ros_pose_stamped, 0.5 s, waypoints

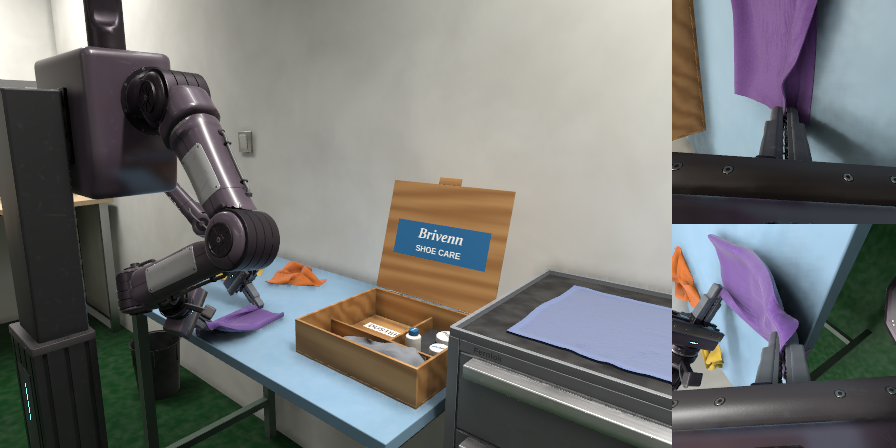R 187 -74 52, 67 34 -66, -61 -25 -75, 4. L 402 5 19, 8 -72 -69, -7 68 -73, 2. Base. Camera -363 -1035 523, 71 68 -21, 69 -72 0
right_pose: {position: {x: 0.1871, y: -0.0742, z: 0.0521}, orientation: {x: -0.765, y: 0.496, z: -0.205, w: 0.356}}
right_gripper: {position: 0.0036}
left_pose: {position: {x: 0.4019, y: 0.0053, z: 0.0189}, orientation: {x: -0.049, y: 0.917, z: -0.394, w: 0.021}}
left_gripper: {position: 0.0019}
base: {forward: 0.0000, left: 0.0000, turn_left: 0.000}

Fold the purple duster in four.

right_pose: {position: {x: 0.2028, y: -0.0703, z: 0.0861}, orientation: {x: -0.777, y: 0.517, z: -0.160, w: 0.321}}
right_gripper: {position: 0.0000}
left_pose: {position: {x: 0.4020, y: 0.0067, z: 0.0170}, orientation: {x: -0.048, y: 0.921, z: -0.386, w: 0.021}}
left_gripper: {position: 0.0000}
base: {forward: -0.0001, left: 0.0000, turn_left: 0.000}
